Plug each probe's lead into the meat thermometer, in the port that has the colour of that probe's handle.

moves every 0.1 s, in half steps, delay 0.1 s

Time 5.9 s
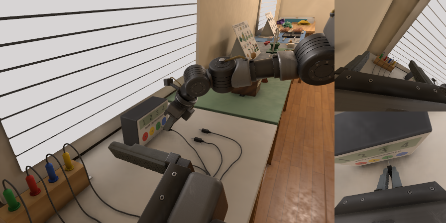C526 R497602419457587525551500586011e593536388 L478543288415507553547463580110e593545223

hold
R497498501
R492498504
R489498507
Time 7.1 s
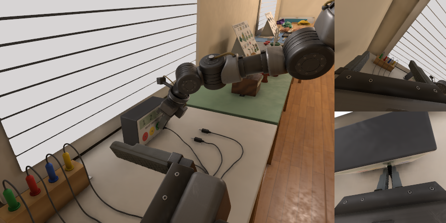C526 R492602422459588524550500586011e586533389 L479543288415507553547463580110e593545223

R504500501
R504500499
hold
hold
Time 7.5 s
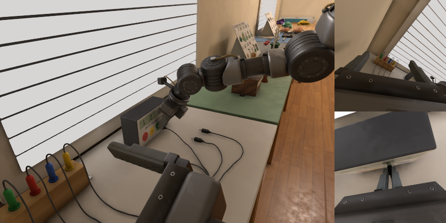C526 R492602422457587525551500586011e588535388 L478543288415507552547463580110e593545223

R503498499
hold
hold
R503498499500500500511
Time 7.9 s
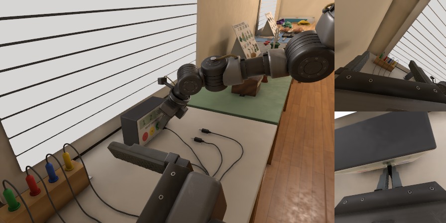C526 R492602422457587525550500586011e588535388 L478543288415507552547463580110e593545223

hold
hold
hold
R507490490
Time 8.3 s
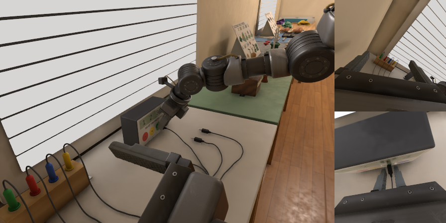C526 R493601422457587525551500586022e588535388 L478543288415507553547463580110e593545223

R517470472
R529460448500500500508
R537466426501502503500
R538484409
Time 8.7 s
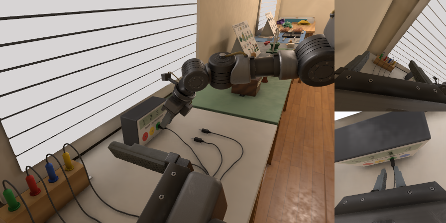C526 R497595413457587526551500586030e597538385 L478543288415507553547463580110e593545223

R535498404e551518472
R533506405e541514477
R531512403e536510486
R531512409e528504498
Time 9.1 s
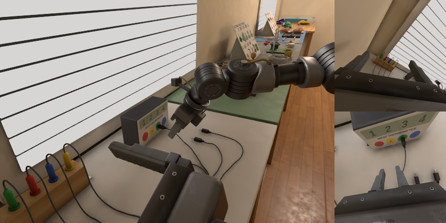C526 R505596392457586526551500586030e606541381 L478543288415507553547463580110e593545223

R528510421501500503500e520500502
R521508442
R512506464
R505502485
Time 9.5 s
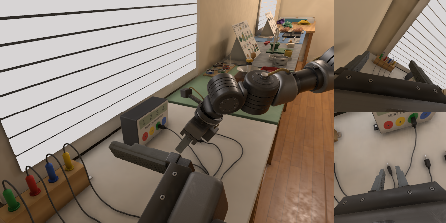C526 R509597381456586527551500586030e608541382 L478543288415507553547463580110e593545223

hold
hold
hold
R491518501499490497496
R487538502497480495500
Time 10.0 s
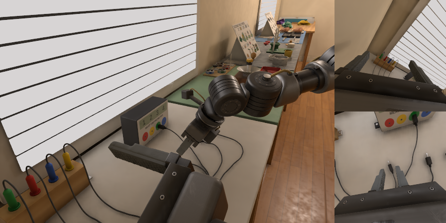C526 R508598381455586526550500587028e608541382 L478543288415507553547463580110e593545223

R487550502497474495500
R492548499497478497500
R498534499499486497500
R500518500
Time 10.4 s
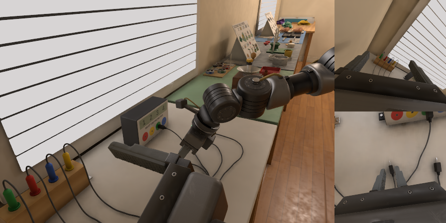C526 R506607381455587518537500593026e607542380 L478543288415507553547463580110e593545223

R500506500
hold
hold
R500500500500500500474
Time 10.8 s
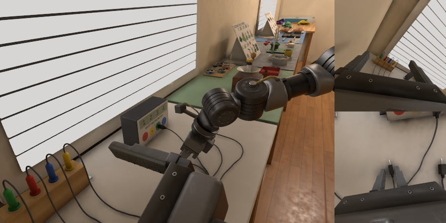C526 R506608381455588518536500593026e606542380 L478543288415507553547463580110e593545223

hold
hold
hold
hold
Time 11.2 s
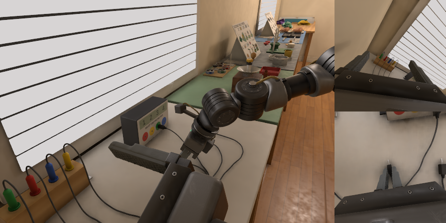C526 R506608381455588518536500593011e606542380 L478543288415507553547463580110e593545223

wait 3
R501470517e508502502
R500440540500502500500e512500508
R501428570499506502500e513498513
R505440590499512502500e506496513
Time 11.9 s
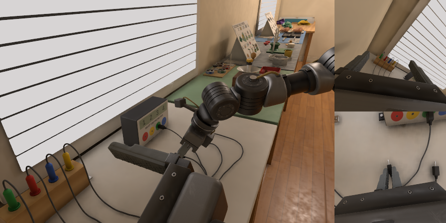C526 R506601386455588518537500593011e608542381 L478543288415507553547463580110e593545223

R509466608502514501500e503494518
R511486615502514501500e496490524
R506506618502514501500e490488530
R499518615499514502500e478484535
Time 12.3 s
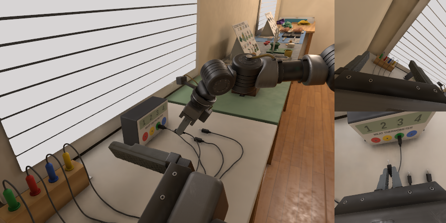C526 R508595410456587523546500589011e608540385 L478543288415507553547463580110e593545223

R485530600502510501500e464482535
R474536580502506501500
R470528547
R475514526
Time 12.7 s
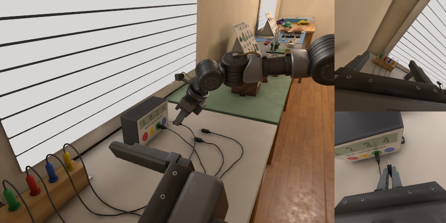C526 R504602427457587525551500586011e599536391 L478543288415507553547463580110e593545223

R485502508500500500500
R492498504
hold
hold
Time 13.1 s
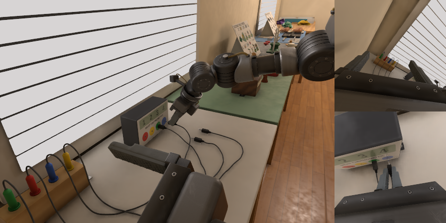C526 R502602428457587525551500586011e597535392 L478543288415507553547463580110e593545223

hold
R498500499
R497500501
R492500504
R487500506
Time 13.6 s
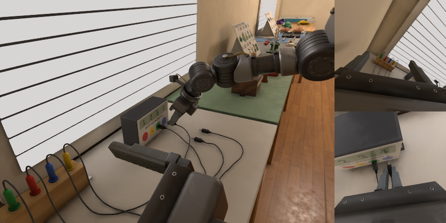C526 R501602428457587525551500586011e596535392 L478543288415507553547463580110e593545223

R484500510
R482500509
R477500514
R474500515
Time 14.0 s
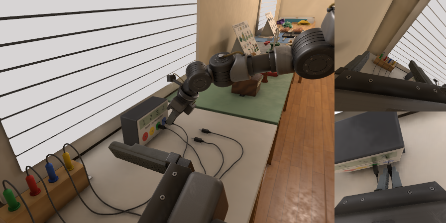C526 R498602430458587525551500586011e592534393 L479543288415507553547463580110e593545223

R479500514
R486500510
R494500504
R504500499
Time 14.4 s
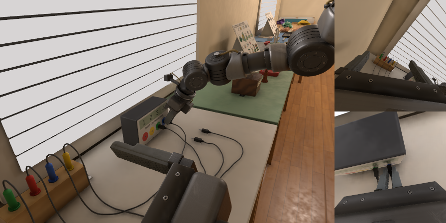C526 R498602430458588525551500586011e590533394 L479543288415507553547463580110e593545223

R505500497
hold
hold
hold
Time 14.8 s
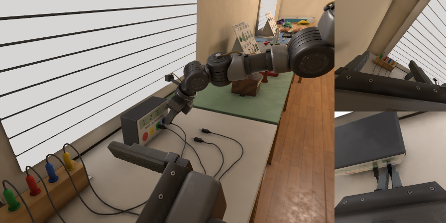C526 R498602430457587525551500586011e592533394 L478543288415507552547463580110e593545223

hold
R503500497500500500511
hold
hold
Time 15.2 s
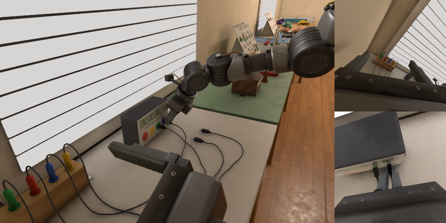C526 R498602430457587526551500586011e592534393 L478543288415507553547463580110e593545223

hold
hold
hold
R511490493500500500508
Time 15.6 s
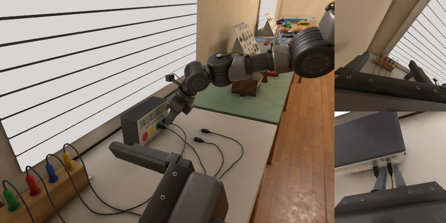C526 R498602430457587526551500586022e592534393 L478543288415507553547463580110e593545223

R528468479e540516486
R550460462e566524477
R566468446e583528472
R575488436499500502500e591524473
